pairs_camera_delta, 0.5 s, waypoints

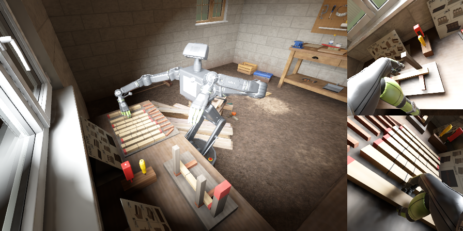R -425 3 1481, 4 81 59, 52 49 -70, 31, tips 15 25 124, 24 71 125, 6 71 125, -10 41 66, -21 39 59. L 126 5 894, 4 81 59, 63 -48 61, 96, tips 15 12 123, 21 -106 124, 4 -106 125, -13 -107 122, -28 -104 102. Base. Camera 896, -3 -81 -59

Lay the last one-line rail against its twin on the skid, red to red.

R: position x=-1 y=-16 z=-12 rotation rx=+0.0 ry=+0.0 rz=-0.1 grip=-17 thumb thumb_x=+4 thumb_y=+38 thumb_z=-16 index index_x=-3 index_y=-23 index_z=-7 middle middle_x=-1 middle_y=-21 middle_z=-8 ring ring_x=+0 ring_y=+0 ring_z=-6 little little_x=+0 little_y=+0 little_z=-5 | L: position x=+0 y=+0 z=-1 | base forward=+0 left=-1 turn_left=+0.0
